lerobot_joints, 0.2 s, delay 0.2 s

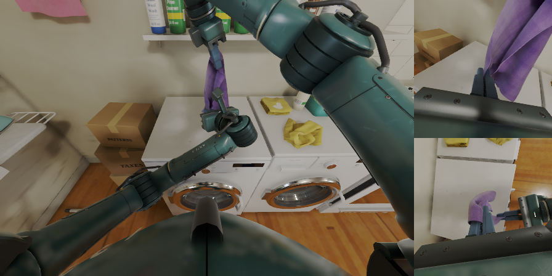R joints 107 -8 -75 40 66 -115 109, 582 -33 1218, 24 -33 -91, -92 -38 -11, 2. L joints 45 -8 -58 95 -38 -106 62, 537 -3 1069, 87 38 -32, 40 -91 0, 2. Torso joints 428. Base. Head 0 45. Camera 111 0 1358, 71 0 -71, 0 -100 0
{"right_j1.pos": 107.3, "right_j2.pos": -7.8, "right_j3.pos": -74.8, "right_j4.pos": 40.3, "right_j5.pos": 65.9, "right_j6.pos": -115.2, "right_j7.pos": 109.4, "right_grip.pos": 2, "left_j1.pos": 45.3, "left_j2.pos": -7.8, "left_j3.pos": -58.4, "left_j4.pos": 94.7, "left_j5.pos": -37.6, "left_j6.pos": -106.4, "left_j7.pos": 62.4, "left_grip.pos": 2, "t1.pos": 427.8, "forward.pos": 0.0, "left.pos": 0.0, "turn_left.pos": 0.0, "pan.pos": 0.0, "tilt.pos": 44.9}

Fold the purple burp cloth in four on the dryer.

{"right_j1.pos": 108.2, "right_j2.pos": -2.6, "right_j3.pos": -79.1, "right_j4.pos": 49.6, "right_j5.pos": 72.5, "right_j6.pos": -112.6, "right_j7.pos": 107.5, "right_grip.pos": 0, "left_j1.pos": 45.1, "left_j2.pos": -5.3, "left_j3.pos": -57.6, "left_j4.pos": 99.5, "left_j5.pos": -33.7, "left_j6.pos": -106.1, "left_j7.pos": 56.6, "left_grip.pos": 0, "t1.pos": 427.9, "forward.pos": 0.1, "left.pos": 0.0, "turn_left.pos": 0.0, "pan.pos": 0.0, "tilt.pos": 44.9}
